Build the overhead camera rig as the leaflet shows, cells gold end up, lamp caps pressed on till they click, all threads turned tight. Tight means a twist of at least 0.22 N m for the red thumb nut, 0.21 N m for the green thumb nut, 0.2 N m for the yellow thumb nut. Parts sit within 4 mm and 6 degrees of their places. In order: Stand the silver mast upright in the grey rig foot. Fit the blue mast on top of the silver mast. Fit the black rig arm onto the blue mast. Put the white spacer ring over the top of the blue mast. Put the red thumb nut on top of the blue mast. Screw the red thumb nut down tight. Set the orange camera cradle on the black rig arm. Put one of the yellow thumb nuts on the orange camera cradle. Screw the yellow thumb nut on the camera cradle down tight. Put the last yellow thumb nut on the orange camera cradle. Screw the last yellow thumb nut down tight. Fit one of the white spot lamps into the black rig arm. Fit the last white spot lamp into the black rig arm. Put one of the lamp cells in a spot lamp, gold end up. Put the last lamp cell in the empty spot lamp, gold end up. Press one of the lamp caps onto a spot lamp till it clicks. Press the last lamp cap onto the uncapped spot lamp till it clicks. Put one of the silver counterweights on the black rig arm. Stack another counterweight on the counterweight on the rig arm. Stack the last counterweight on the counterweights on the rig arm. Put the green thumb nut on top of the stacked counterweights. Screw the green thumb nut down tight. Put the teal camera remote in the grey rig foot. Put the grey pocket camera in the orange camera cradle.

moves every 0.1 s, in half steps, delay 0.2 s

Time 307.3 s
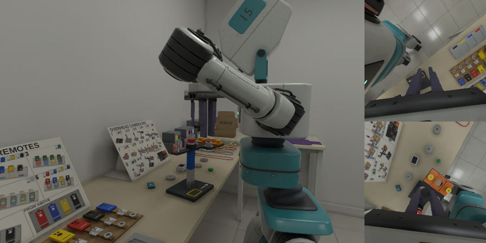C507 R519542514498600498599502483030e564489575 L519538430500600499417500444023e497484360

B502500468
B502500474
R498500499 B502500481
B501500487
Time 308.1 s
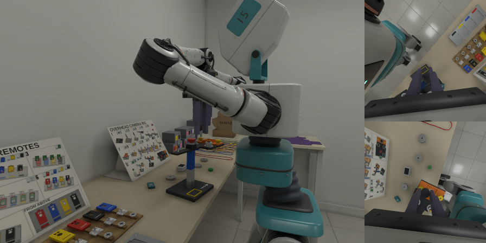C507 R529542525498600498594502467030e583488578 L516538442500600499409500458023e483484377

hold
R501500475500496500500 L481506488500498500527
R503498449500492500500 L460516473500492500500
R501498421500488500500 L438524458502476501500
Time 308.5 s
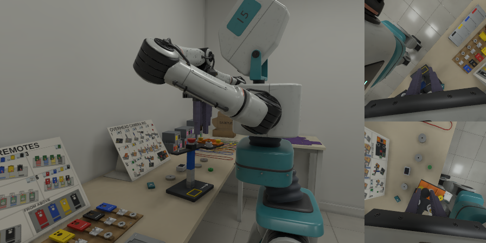C507 R529542524498600498594501467030e583488578 L515538442500600499409500458023e483484376

R503500401498482499500 L423528451502458501500
R505506393498478501500 L423528450501444502500e525536424
R506512399498480501500 L427528453503438505500e530528434
R504524426496486501500 L428524455503434505500
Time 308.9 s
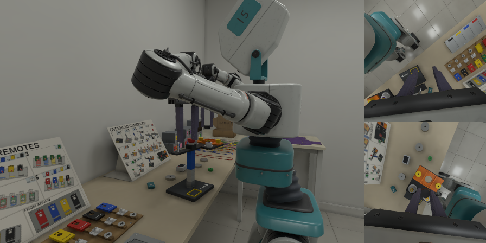C507 R529542505498600498598502478030e572483572 L501544433501600500422501438050e485493363

R502532452496492499500 L429524453501434504500
R500530479498496499500 L431526452501434504500
R499520496 L434526451501434504500
R500510500 L435526447500434506500
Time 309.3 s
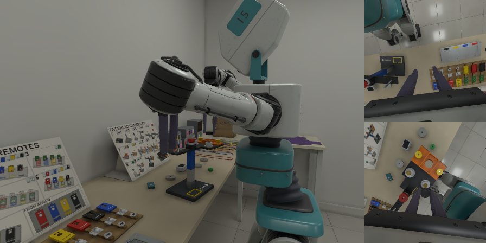C507 R530547491498600496599501488030e560480563 L485549422497600501461500408050e491500350

L435526445498434506500
L438528443499434504500
L438528442498434506500
L441528438498434506500e521512479
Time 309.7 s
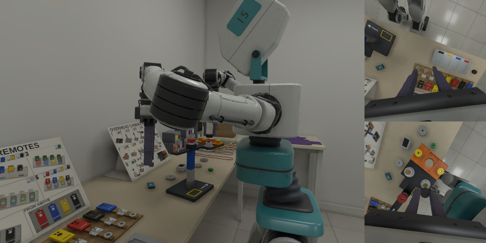C507 R530549491498600496599502488030e559481563 L470555411494600499512500401050e496505342

L444526435498434506500e520510481
L447526434496436505500e514508488
L451526433497436503500
L454526430497434503500
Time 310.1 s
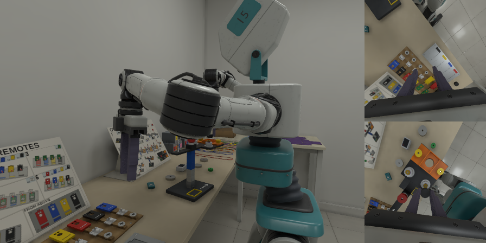C507 R530549491498600496599502488030e559481563 L458562397493600495559500419050e501509338

L458528426495434503500
L462528426495434503500
L466526425495434503500
L471526422495436503500
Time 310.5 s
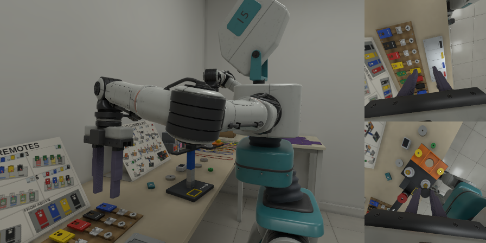C507 R530549491498600496599502488030e559481563 L448568381496599489591499458050e503511336

L474526421495436503500
L476528420496434501500
L480528421496434501500
L482528421496436501500
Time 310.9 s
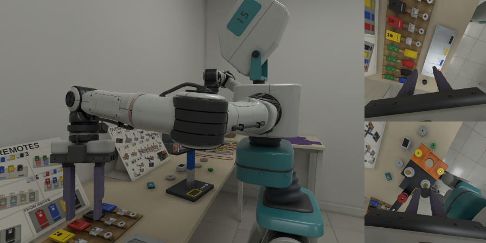C507 R530549491498600496599502488030e559481563 L441574363502599485600499508050e504513335

L482528421496436499500
L484532422496434499500e486498512
L484536422494436498500e483498516
L484544422496442499500e477504520
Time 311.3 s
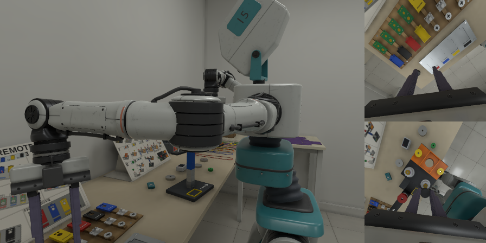C507 R530549491498600496599502488030e559481563 L437580346511598486583499556050e503514336

L488554423496452499500
L493558439498470499500
L499556462498488501500
L501540482498496501500
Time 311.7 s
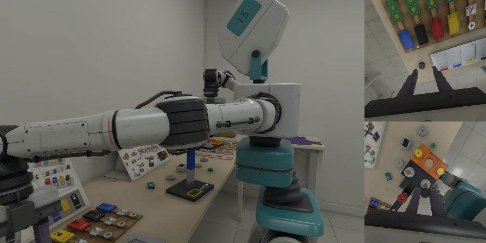C507 R530549491498600496599502488030e559480563 L434591329518598489553499584050e497515340

L501522496
L500510500
hold
hold
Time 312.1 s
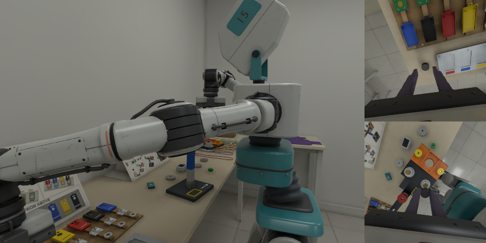C507 R530549491498600496599502488030e559480563 L435598325518598489550500586050e495518342

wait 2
R499500502
R500502506
R500506508
R500508508
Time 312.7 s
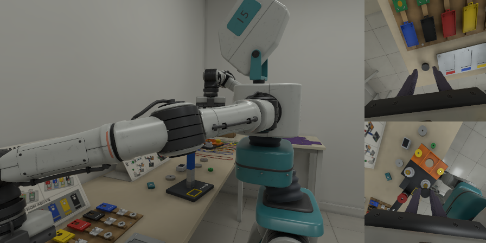C507 R530549491498600496599502488030e559480563 L435599325518598489551500586050e495518342

R500506508
R502506509
R502508509
R500508506502500501500
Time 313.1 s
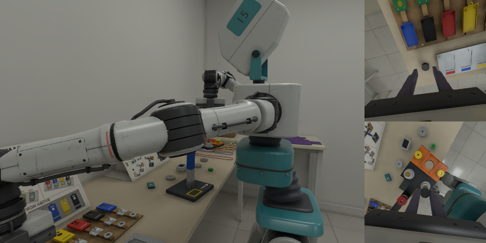C507 R530551493498600496599502488030e560482565 L435599325518598489551500586050e495518342

R499508504
R499508504
R501508504
R499510502
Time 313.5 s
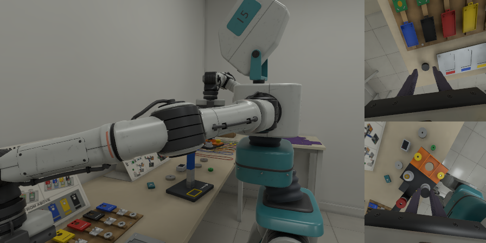C507 R530552494498600497599502488030e561483565 L435599325518598489551500586050e495518342

R500510500
R501510498
R501510498
R500512500
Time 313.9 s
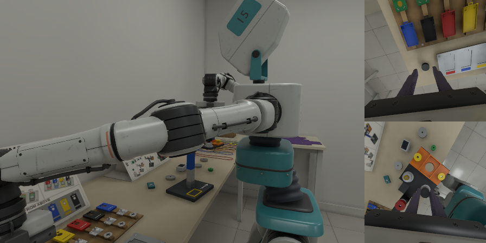C507 R530554495498600497599502488030e561484566 L435599325518598489551500586050e495518342

R498510499
R498500499
hold
hold
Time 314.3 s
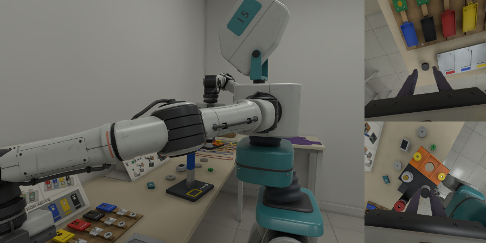C507 R530556495498600497599502488030e560484566 L435598325518598489551500586050e495518342

R500500500
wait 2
R498502499
R498506499
R498508499
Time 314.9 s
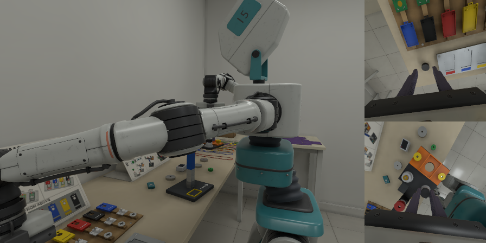C507 R530556495498600497599502488030e560484566 L435598325518598489551500586050e495518342

R498508499
R498508499
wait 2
R498512499
R498516499
R496518499
R496522499
R494524498
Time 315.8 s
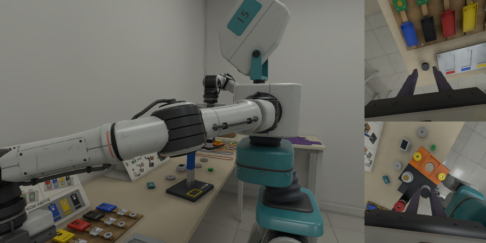C507 R530556495498600497599502488030e560484566 L435598325518598489551500586050e495518342

R495526496
hold
R494520498
hold
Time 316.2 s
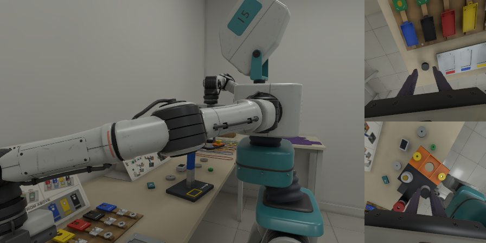C507 R531557495497600497599502488031e560485566 L435598325518598489551500586050e495518342

hold
R494512498 L501522498
R494506498 L505542497
R494502498 L505548497
R496498499498500499510 L505542497502500501460
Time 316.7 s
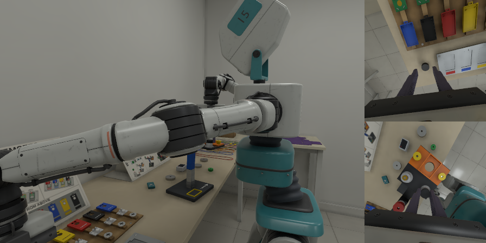C507 R531557495497600497599502488030e560485566 L435600325518598489551500586050e495519342

R496500499498500501509 L505526497500500500460
R498500499499500502500 L502512499500500500460
hold
L500502500500500500469
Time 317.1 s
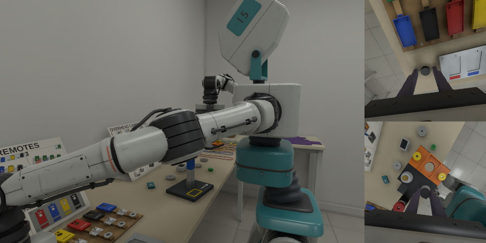C507 R530557494498600497599502488039e560485566 L436609324518598489551500586050e495521342

hold
hold
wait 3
R500482500 L496482505
R499464504500500500533 L494460513
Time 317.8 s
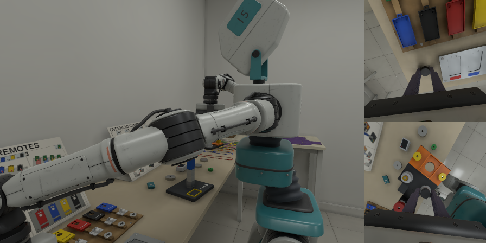C507 R530557494497600497599502488039e560485566 L436609324518598489551500586030e495521343

R500464521500502500500 L497442537500498500500
R502476542501504498500 L502438563500496500500
R501492571502508499500 L506444583500494500500
R503506593504514499500 L511452593500490500500
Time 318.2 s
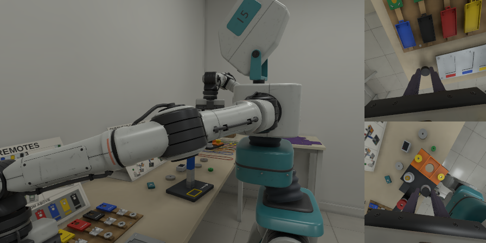C507 R530551498497600497599502487039e565484569 L436600330518598489550500587030e497517340

R505516602507518498500 L514458598500486500500
R503520601509518498500 L513464600502486499500
R501522601509520498500 L513468602502486499500
R503524601507520496500 L515470601500484500500e487484515
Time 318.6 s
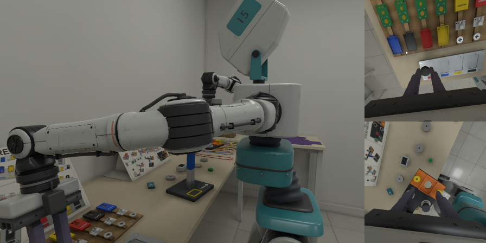C507 R531552515498600500598502478072e576489576 L438590348518598490544501590030e499515339

R503524601507520496500 L515470601500484500500
R503524601509520497500 L515470601502484499500
R503526601509520497500e545524511 L515472601502484499500
R503528599507520498500e540518506 L517470601502486501500
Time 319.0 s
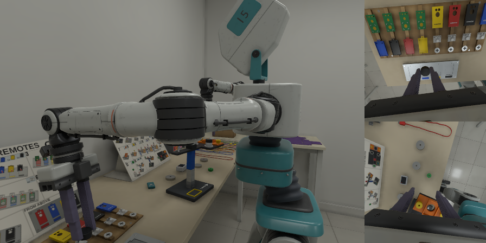C507 R531557540502600505592501462072e591498582 L442582373519598492532501595030e494512343

R504532597507518496500 L522470601500486500500
R503536595507518496500 L524470599500484500500
R501542592507520496500 L527470598500484500500
R502548590507520496500 L529470597502486501500
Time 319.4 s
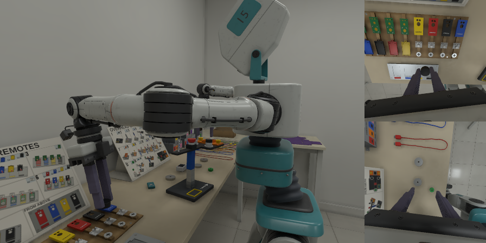C507 R532563559505599509587500450072e598502583 L445577393519598495523501597030e490511348

R504558585507520496500 L533470598502486501500
R503568574507520496500 L535470596500484500500e476478545
R502578561507518496500 L539468593500484500500
R502584549505516497500 L541468592500484500500
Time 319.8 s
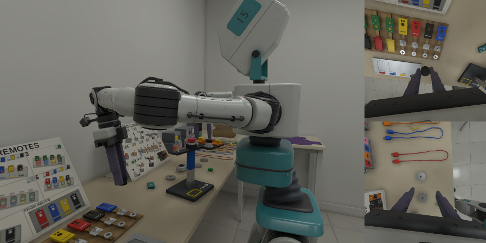C507 R533574579511599512578499438072e600507584 L452570415519598497512501599030e485508357

R500580529504510499500e487512500 L545470591502486499500
R500572515 L548470590502486499500
R499546504502502501500 L549470588500484500500
R500526500 L553470587500484500500e486472559
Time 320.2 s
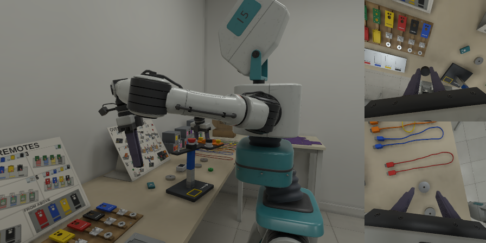C507 R534592590515598514570499429072e597511584 L462563435519598499500501600030e480503368

L555470586500486500500e490470560
L559470583500486500500e494472561
L561470581502484501500
L561470581502484501500
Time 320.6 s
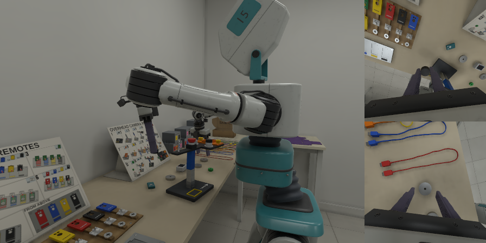C507 R534599591516598515570500428072e596512584 L473556455518598501488502599030e477498381

L564470580500486500500
L565470580501486498500
L564472578500484500500
L564474578500484500500
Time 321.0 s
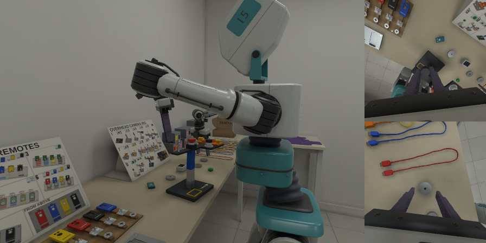C507 R534599591515598515570500428072e596512584 L487549473518598503477502597030e477492396

L565476580502486501500
L567482581502488501500
L566492579502490501500
L563502574501494498500
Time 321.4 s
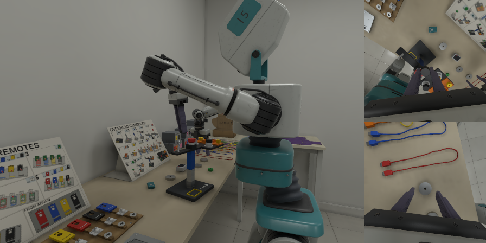C507 R534599591515598515570500428072e596512584 L504543492517598504465502594030e483485418

L549518552501496498500
L532532533
L515532513
L505522504
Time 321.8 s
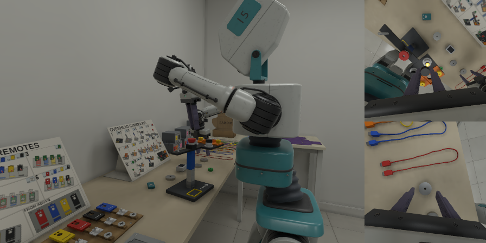C507 R534599591515598515570500428072e596512584 L516544505517598505461502592030e488484429

hold
L500502500
hold
hold
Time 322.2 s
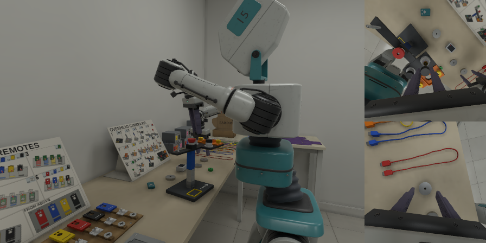C507 R534599591515598515570500428072e596512584 L518549507517598505461502592030e488486431

hold
L498500499
L494502498
L490506499499500502500
L490506499
L492506500
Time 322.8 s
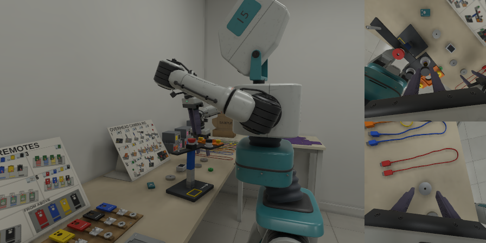C507 R534599591515598515570500428072e596512584 L517549507517598505461502592030e488486430

L492506498
L494508498
L494508498
L494508500501500502500
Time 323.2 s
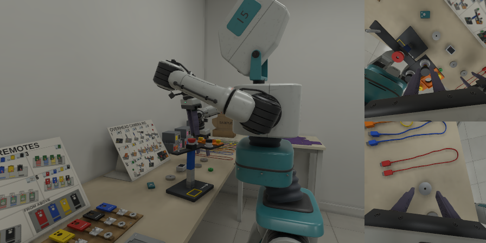C507 R534599591515598515570500428072e596512584 L515551507516599505461502592030e487487430

L496508501
L498508499
L498510499
L498510499
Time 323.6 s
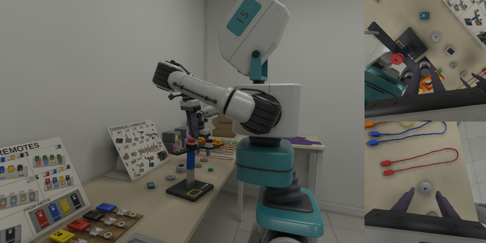C507 R534599591515598515570500428072e596512584 L514553507515599506461501592030e487488430

L500510500
L500510500
L500510500
L500508500
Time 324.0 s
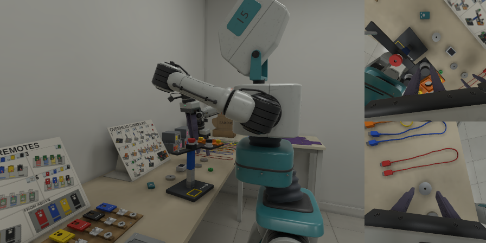C507 R534599591515598515570500428072e596512584 L514555507515599506461501592030e486489429

hold
hold
L499508498
L499512498
L499516498
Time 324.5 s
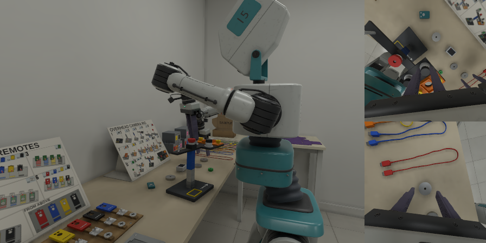C507 R534599591515598515570500428072e596512584 L514556507515599506461500592030e486489430

L499518496
L499520496
L498524493
hold
